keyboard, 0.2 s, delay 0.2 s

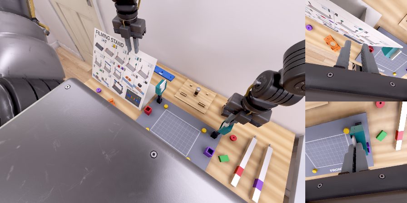R 294 453 184, 0 100 0, 80 0 -60, 3. L -84 355 474, 0 100 1, 94 0 -34, 22. Base. Camera 633, 0 86 51, 100 0 0

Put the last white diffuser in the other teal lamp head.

R> a1 r1 x3
